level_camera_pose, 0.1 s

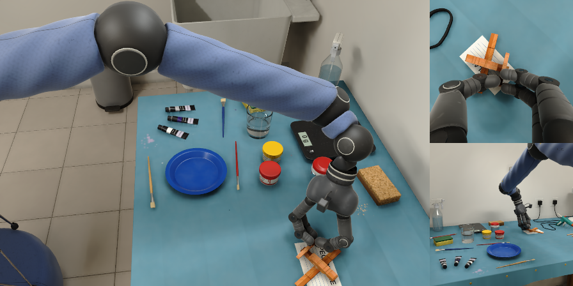R 223 788 458, -21 92 -33, -77 5 63, 0, tips 0 -13 158, 15 7 159, -15 10 160. Camera 817, -1 71 71, 100 1 0
R556697364479592467423505563000t500500500i500500500m500500500

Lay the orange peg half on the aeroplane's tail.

R556698365479592467423505563000t500502499m500497499
